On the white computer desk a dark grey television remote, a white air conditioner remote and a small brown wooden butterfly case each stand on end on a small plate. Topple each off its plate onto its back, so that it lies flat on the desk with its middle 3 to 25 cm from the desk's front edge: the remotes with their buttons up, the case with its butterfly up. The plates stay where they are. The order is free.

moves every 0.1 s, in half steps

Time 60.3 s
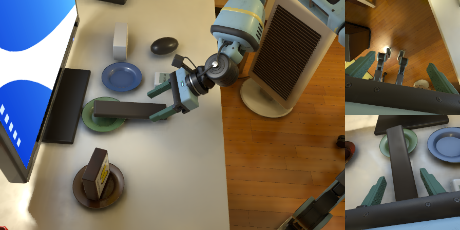C552 R501683397421560491488500599072e578604456 L600624289500600500431500573110e659583241

R462528496
R474520497
R487510497
hold
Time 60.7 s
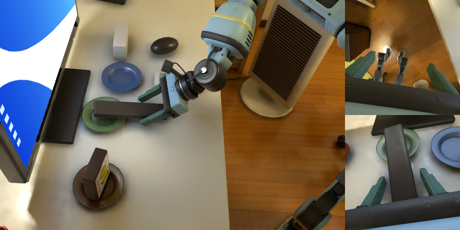C552 R496687397420560491488500599072e574608453 L600624289500600500431500573110e659583241

R500500500
R501500502500500500460
R501500502500500500460
R500500500500500500460
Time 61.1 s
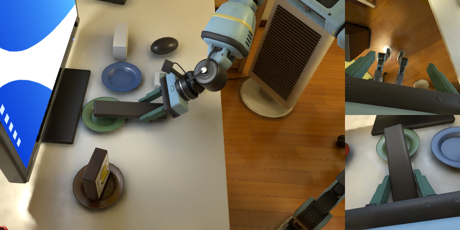C552 R497687397420560491488500599048e574608453 L600624289500600500431500573110e659583241

R500500500500500500460
R500500500500500500490
R500500500500500500490
R500500500500500500490
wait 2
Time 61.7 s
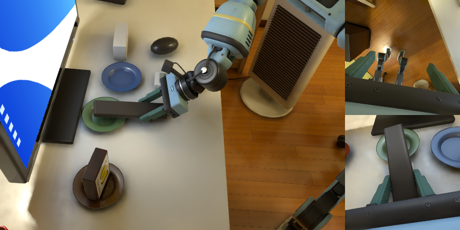C552 R497687397420560491488500599047e574608453 L600624289500600500431500573110e659583241

hold
hold
R502478499499500498500
R506456500498502492500
R514442505495506483500
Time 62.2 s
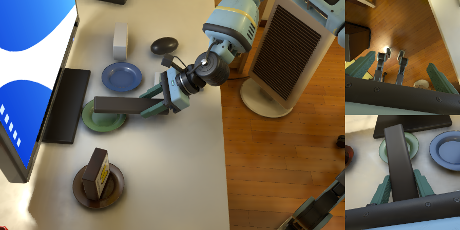C552 R498681397423564491490502599047e576606454 L600624289500600500431500573110e659583241

R521438507493510475500
R523448508490512470500
R523460508488512466500e520470505
R524464510490512465500e515478502
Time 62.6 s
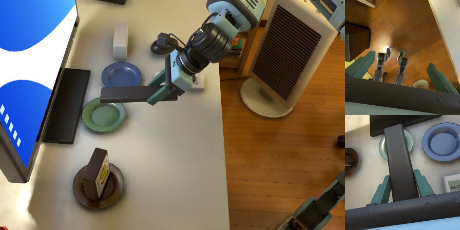C552 R503670399440580492500510599047e582597457 L600624289500600500431500573110e659583241

R524464510490512465500e513482503
R523468508490512465500
R521470509491514467500
R523474508490514465500
